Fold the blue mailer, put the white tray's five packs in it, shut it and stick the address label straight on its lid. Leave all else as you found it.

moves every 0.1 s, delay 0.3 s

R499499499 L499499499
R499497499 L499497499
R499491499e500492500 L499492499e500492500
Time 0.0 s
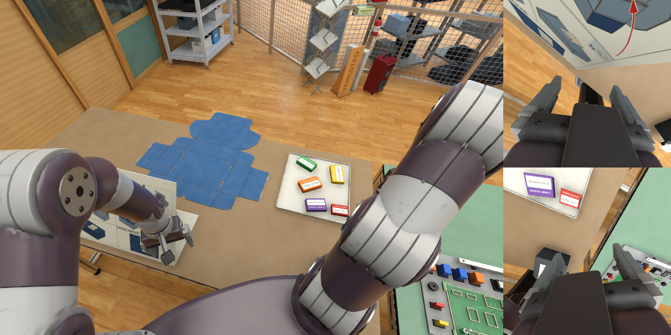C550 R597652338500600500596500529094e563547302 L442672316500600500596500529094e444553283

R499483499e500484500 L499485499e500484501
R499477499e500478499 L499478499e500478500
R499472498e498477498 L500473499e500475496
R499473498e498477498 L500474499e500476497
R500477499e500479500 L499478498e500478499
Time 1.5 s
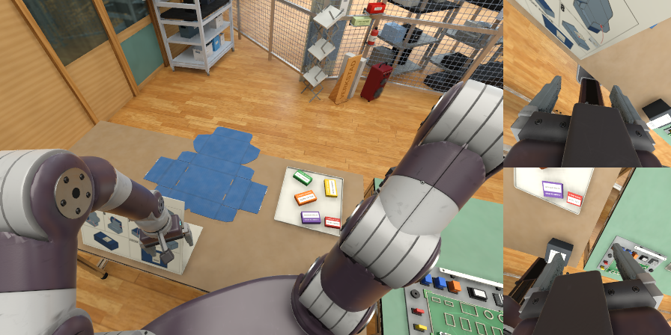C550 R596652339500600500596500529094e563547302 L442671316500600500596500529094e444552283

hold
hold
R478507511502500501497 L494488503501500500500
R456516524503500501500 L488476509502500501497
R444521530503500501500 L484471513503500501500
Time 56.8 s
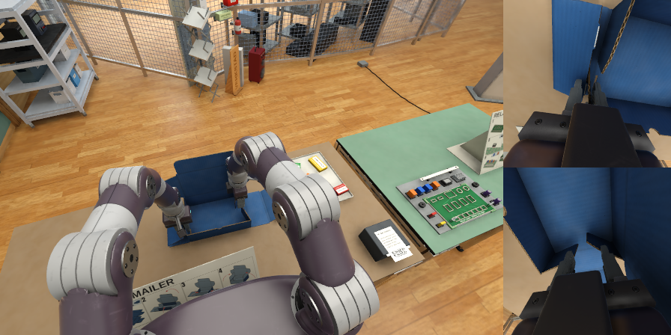C550 R486709378499600502475498597050e505598339 L433720353500600501596500526008e437602319

hold
R501505497
R501502497
R500499497
R500496498499501499503
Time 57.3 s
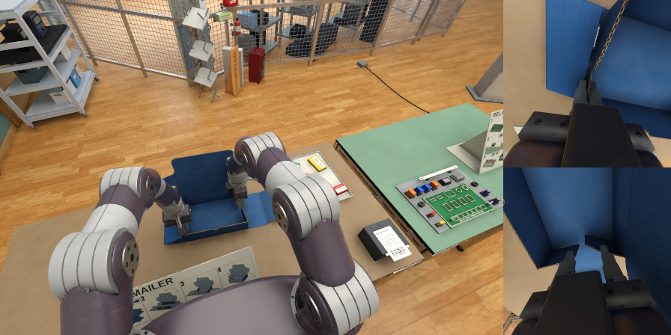C550 R486708378499600502474498597051e505598339 L432720353500600501596500528007e436602319

R503497497
R507499495499502499505
R509500494
R509501495499502500500 L499507494500501500510
R506504496 L499506495500501500509
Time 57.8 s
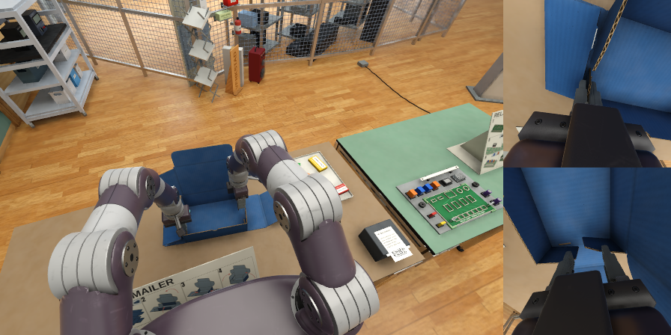C551 R488707377500600501475499597058e506596338 L432721352500600500596500526007e436602318

R502508497500501500497 L499501500501501500513
R501512497 L501497501
R501515497 L502494502501500500518
L501483502
R501515497498500499500 L501470502500500499503
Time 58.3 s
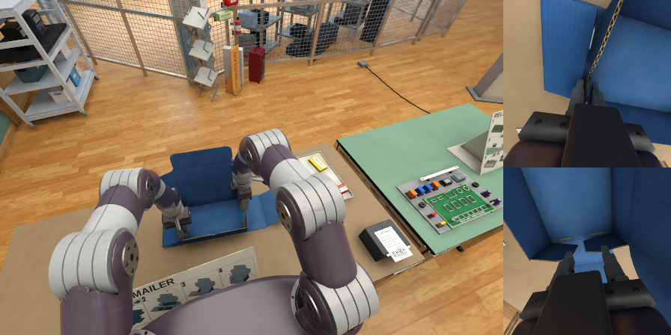C550 R491708377499600501477498597053e508595339 L432722352500600500597500525029e436603319

L501464502500500498500
L501463502500500497510
L498462502500500496500
L493462501501501493524
L483468499502501489500
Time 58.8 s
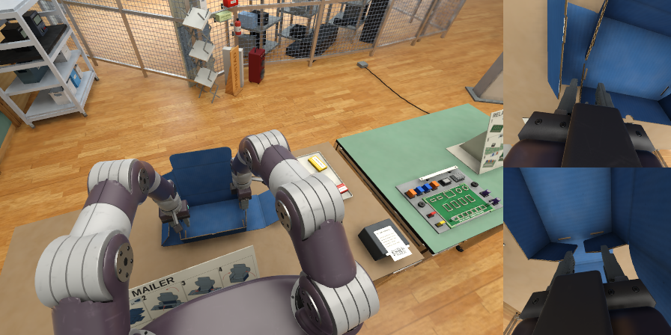C550 R490708378500600502477498597052e507596340 L433705353503600502597497526046e436591316

L473476497503502486523
L467481497503502484500
L469485497503501485500
L480491498502501491500
hold
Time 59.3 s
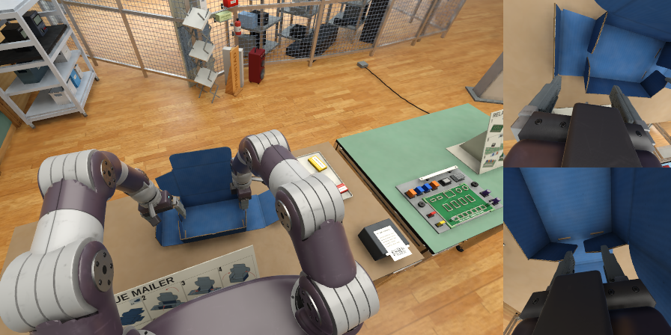C550 R490708378500600502477498597052e508596340 L423692351522597506595477522094e424581309

L500500502500500499500
hold
hold
hold
hold
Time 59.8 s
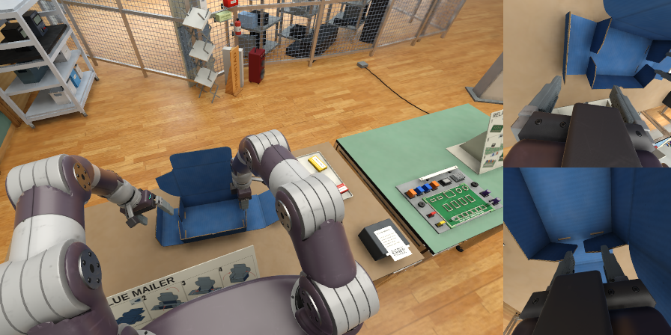C550 R490708378500600502477498597052e508596340 L418689350530595508593469521094e418581307

L500501502
L500501503
L500501503
hold
hold
L503502503501512503500
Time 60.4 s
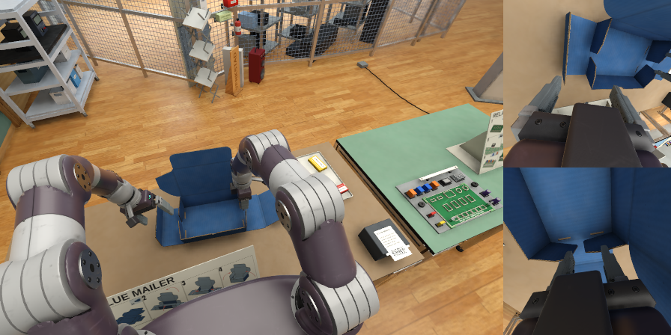C550 R490708378500600502477498597052e508596340 L418690350530595508593469521094e418581307

L506504505502524505495
L507505506503529506500
L507505506503529506500
L506504506504530506500
L506504506504530505495
L507505506503530505500
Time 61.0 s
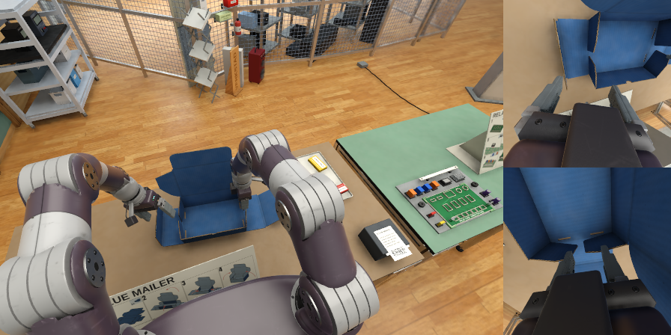C550 R490708378500600502477498597052e508596339 L420691352525597502596475489089e422583310

L507506507503529506500
L507507508503529506500
L508509509504529506495
L509511511504529506500
L509513511503530506500
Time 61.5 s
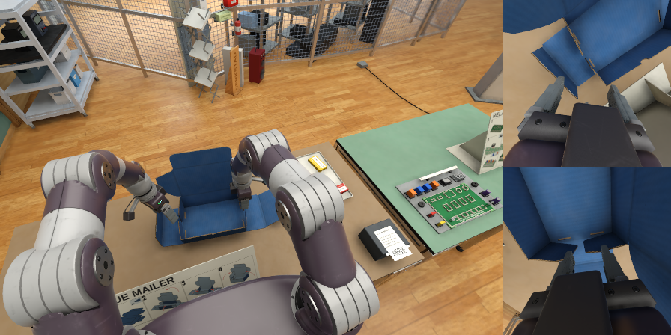C550 R490708378500600502477498597052e508596339 L423693354515599497578486439084e428585313

L510514512503530506500
L510516512504528505497
L507520509503520504500
L504523506502512502500
L501519503501505501500
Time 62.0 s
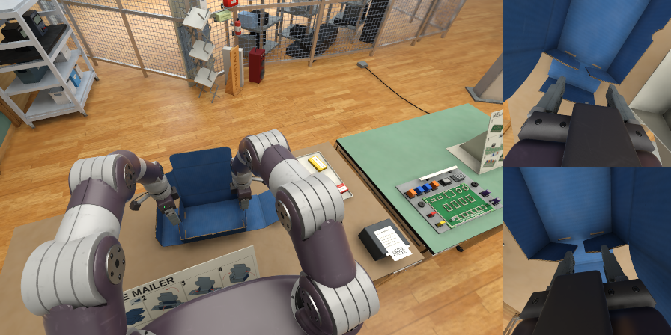C550 R490708378500600502477498597052e508596339 L428700359503600498536497407076e434591316

L500513502
L500507501
R502513497
R502506497
R501497497 L500505501500500500494
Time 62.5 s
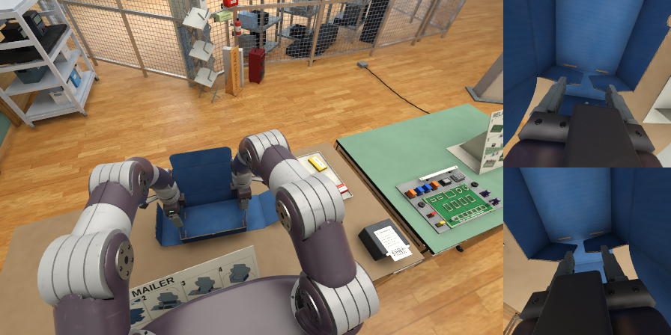C550 R490708378499600502477498597052e508596340 L429708361500600500521500402076e435597318

R501489496 L500507501
R502481498499502501493 L501507499501499500497
R513480499497511504500 L501509497
R525485500495522508493 L501511497
R532493500493527511500 L501513497
